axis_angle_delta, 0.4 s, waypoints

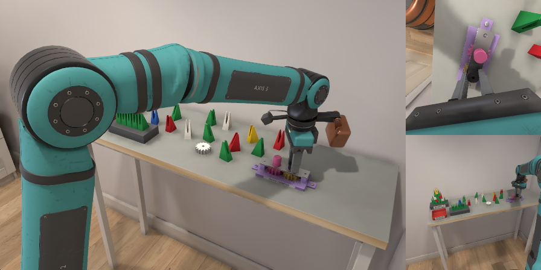R 733 -50 50, 0 0 -100, 66 75 0, 24. Camera 83 -456 587, 54 66 -52, 77 -63 -1

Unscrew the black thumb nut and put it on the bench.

position: -0.1 0.0 0.0; rotation: 0.00 0.00 1.00 56.9; gripper: 1.3
